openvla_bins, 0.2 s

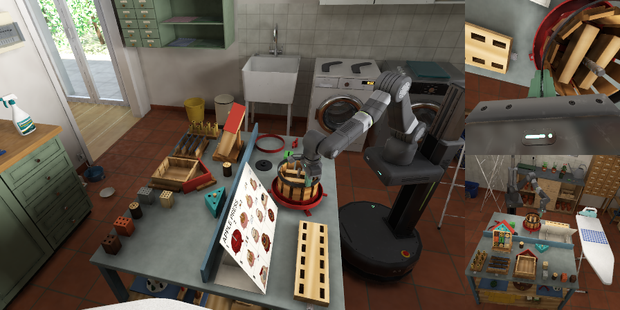R 329 123 1175, 5 79 61, -16 -60 78, 3. Base. Camera 979, -4 -81 -59

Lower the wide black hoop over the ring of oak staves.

128 129 129 128 128 128 0 128 128 128
